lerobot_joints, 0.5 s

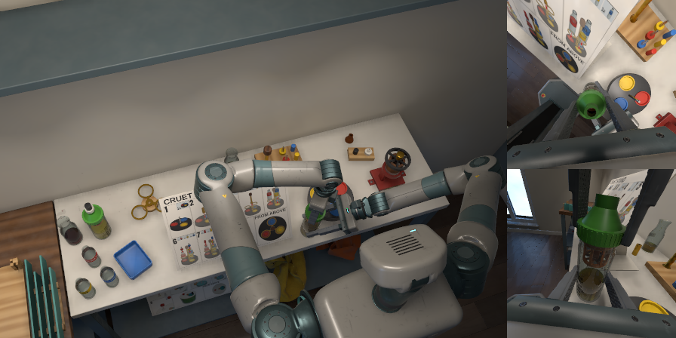R joints 63 49 -117 109 -142 -8 -168, 463 -64 52, 16 88 -45, 98 -18 0, 60. L joints 84 7 -100 108 81 -82 154, 462 -73 165, 0 0 -100, 78 -62 0, 66. Torso joints 894. Base. Camera -111 404 1678, 45 -19 -87, -31 -95 4
{"right_j1.pos": 63.0, "right_j2.pos": 48.9, "right_j3.pos": -116.6, "right_j4.pos": 109.4, "right_j5.pos": -142.2, "right_j6.pos": -7.6, "right_j7.pos": -167.6, "right_grip.pos": 47, "left_j1.pos": 84.3, "left_j2.pos": 7.1, "left_j3.pos": -100.2, "left_j4.pos": 108.2, "left_j5.pos": 80.9, "left_j6.pos": -81.5, "left_j7.pos": 153.7, "left_grip.pos": 52, "t1.pos": 894.0, "forward.pos": 0.0, "left.pos": 0.0, "turn_left.pos": 0.0}

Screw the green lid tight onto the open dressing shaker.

{"right_j1.pos": 63.3, "right_j2.pos": 48.9, "right_j3.pos": -116.7, "right_j4.pos": 109.5, "right_j5.pos": -142.2, "right_j6.pos": -7.6, "right_j7.pos": -167.5, "right_grip.pos": 39, "left_j1.pos": 86.0, "left_j2.pos": 6.5, "left_j3.pos": -103.6, "left_j4.pos": 107.9, "left_j5.pos": 81.5, "left_j6.pos": -78.0, "left_j7.pos": 113.6, "left_grip.pos": 44, "t1.pos": 892.5, "forward.pos": 0.0, "left.pos": 0.0, "turn_left.pos": 0.0}
